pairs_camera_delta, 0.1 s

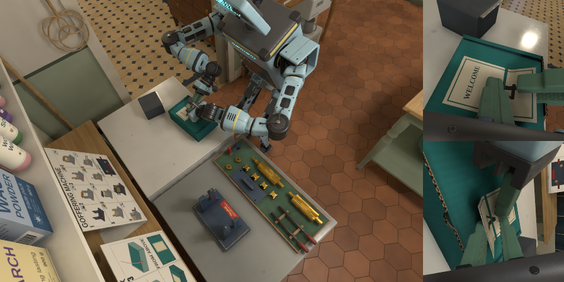R -98 -200 1313, -52 81 25, -49 -5 -87, 18. L -123 -163 1305, -57 -15 81, 66 -67 34, 0. Base. Camera 1108, -9 -51 -85

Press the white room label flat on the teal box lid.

R: position x=+0 y=+0 z=-1 rotation rx=+0.0 ry=-0.2 rz=+0.0 | L: position x=+1 y=+1 z=+2 rotation rx=-0.2 ry=+0.4 rz=-0.2 | base forward=+0 left=+0 turn_left=+0.0
